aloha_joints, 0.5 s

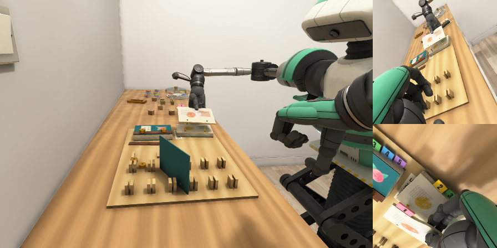R joints 62 86 -49 97 130 -79 92, 478 -306 95, 0 99 -16, 9 -16 -98, 0, tips 15 40 124, 23 54 125, 6 54 125, -10 42 56, -22 41 51. L joints 93 97 -67 124 139 -66 -56, 393 239 159, 5 -26 -97, -20 94 -26, 23, tips 17 -20 106, 17 -73 107, 6 -43 74, -10 -40 66, -21 -39 59. Torso joints 148. Base. Camera 626 559 330, -12 -94 -32, -99 11 3
[1.630, 1.695, -1.175, 2.163, 2.431, -1.154, -0.983, 0.24, 0.017, -0.020, 0.106, 0.017, -0.073, 0.107, 0.006, -0.043, 0.074, -0.010, -0.040, 0.066, -0.021, -0.039, 0.059, 1.085, 1.504, -0.863, 1.701, 2.274, -1.373, 1.613, 0.00, 0.015, 0.040, 0.124, 0.023, 0.054, 0.125, 0.006, 0.054, 0.125, -0.010, 0.042, 0.056, -0.022, 0.041, 0.051, 0.148, 0.000, 0.000, 0.000]

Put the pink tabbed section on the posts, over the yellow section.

[1.630, 1.695, -1.175, 2.162, 2.430, -1.154, -0.982, 0.25, 0.016, -0.020, 0.106, 0.017, -0.073, 0.107, 0.006, -0.043, 0.074, -0.010, -0.040, 0.066, -0.021, -0.039, 0.060, 1.023, 1.526, -0.902, 1.673, 2.383, -1.312, 1.629, 0.00, 0.017, 0.057, 0.117, 0.022, 0.046, 0.122, 0.006, 0.047, 0.122, -0.010, 0.042, 0.056, -0.021, 0.040, 0.052, 0.148, 0.000, 0.000, 0.000]
